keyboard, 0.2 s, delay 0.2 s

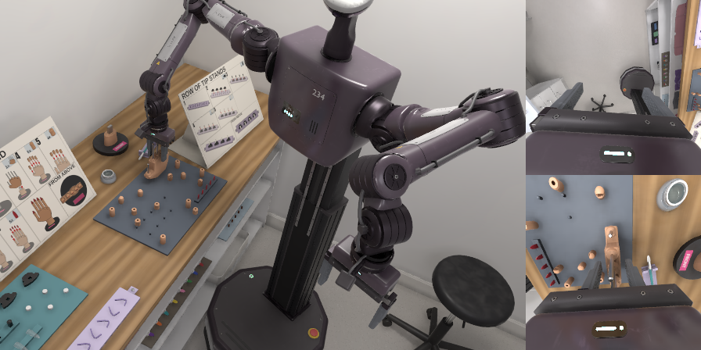R -195 1126 1299, 1 100 -1, -91 1 42, 42. L 276 739 512, 0 100 0, -72 0 70, 110. Base. Camera 2064, 10 66 74, 99 -15 0

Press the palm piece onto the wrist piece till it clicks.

R> x42
